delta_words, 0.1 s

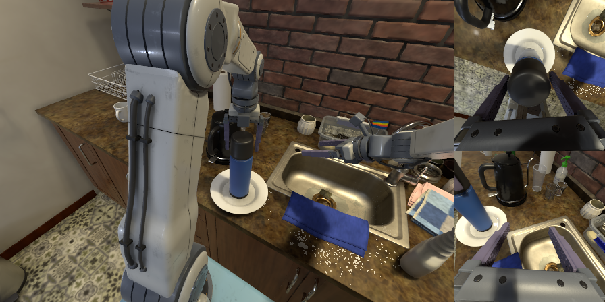R 287 409 497, -46 57 68, 83 1 56, 80. L 47 390 482, 0 100 0, 100 0 -10, 80. Camera 621, 0 65 76, 100 0 0

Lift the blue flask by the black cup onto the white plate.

R right 0 L up 2
